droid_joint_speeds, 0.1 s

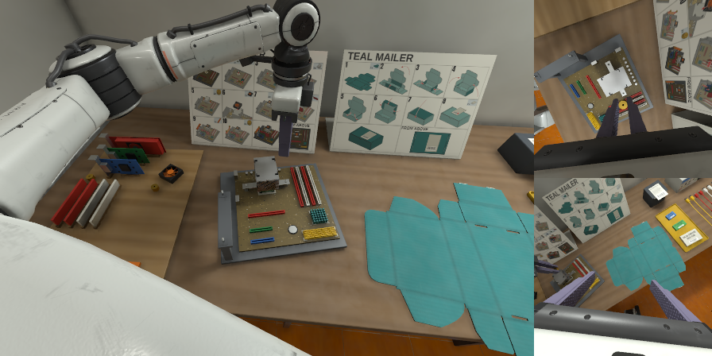R joints 119 57 -69 126 -72 107 -84, 369 -219 389, 42 3 -91, -34 -92 -19, 128. L joints 84 29 -76 81 84 -100 155, 529 153 163, 0 0 -100, 97 22 0, 19. Torso joints 387. Base. Camera 141 30 532, 59 26 -77, 40 -92 0

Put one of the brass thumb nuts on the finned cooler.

[0.00, 0.01, 0.00, 0.00, 0.00, 0.00, -0.01, 0.00, -0.28, -0.09, -0.11, -0.04, -0.26, 0.26, 0.17, 0.90, 0.000, 0.000, 0.000, 0.00]
